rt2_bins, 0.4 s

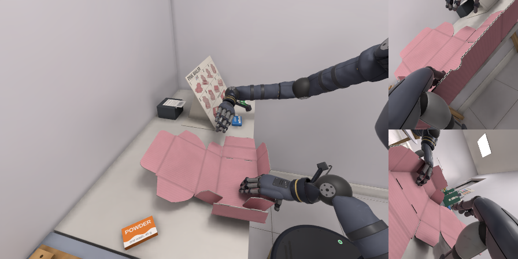R 570 -207 82, 35 65 -67, -32 76 57, 96, tips 15 -13 123, 21 105 124, 4 106 125, -13 107 122, -28 104 102. L 392 30 -1, 26 -9 -96, -90 33 -27, 96, tips 15 12 123, 21 -106 124, 4 -107 125, -13 -107 122, -28 -104 102. Base. Camera 474 461 543, 25 -79 -56, -96 -28 -4

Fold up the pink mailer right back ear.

0 131 129 123 128 122 132 34 128 140 129 128 119 129 128 120 128 128 120 128 128 122 131 128 128 128 128 128 128 0 128 128 128 128 128 128 128 128 128 128 128 128 128 128 128 128 128 128
